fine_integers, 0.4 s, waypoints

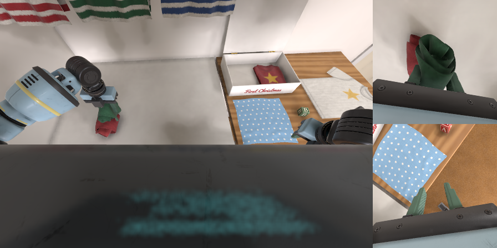R 318 -392 277, 29 -22 -93, -61 -79 0, 40. L 489 336 205, 0 9 -100, 4 -99 -9, 40. Base. Head 0 62. Camera 136 0 728, 47 0 -88, 0 -100 0
31759,-39184,27724,28168,-9667,5346,3973,48884,33555,20515,-30496,-645,-5,4039,0,0,0,3,10806

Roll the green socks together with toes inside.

31785,-39188,27751,28162,-9690,5327,3973,47481,42862,20675,-30058,-922,-12,4027,-1,12,0,3,10804
